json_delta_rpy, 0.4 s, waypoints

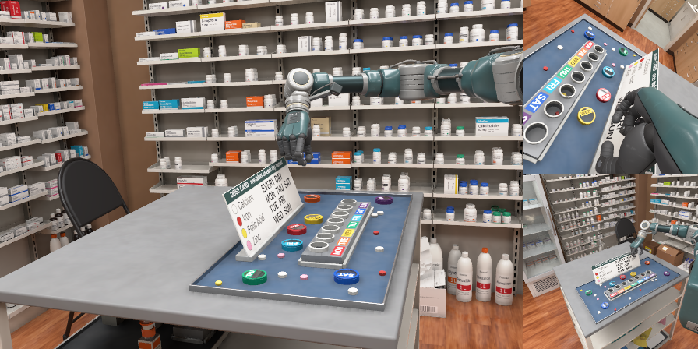R 478 -383 125, -13 6 -99, 44 90 0, 16, tips 17 25 106, 17 68 107, 6 44 74, -9 40 66, -22 39 60. Base. Camera 701 883 379, -9 -97 -21, -99 10 -5

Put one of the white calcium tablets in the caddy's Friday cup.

{"arm": {"position": {"x": 53.4, "y": -56.7, "z": 27.9}, "rotation": {"roll": -0.7, "pitch": -1.3, "yaw": -2.5}, "thumb": {"thumb_x": 0.5, "thumb_y": -0.5, "thumb_z": 0.5}, "index": {"index_x": 0.1, "index_y": -0.3, "index_z": -0.1}, "middle": {"middle_x": 0.0, "middle_y": -0.4, "middle_z": 0.2}, "ring": {"ring_x": 0.0, "ring_y": 0.0, "ring_z": 0.1}, "little": {"little_x": 0.1, "little_y": 0.0, "little_z": 0.1}}}
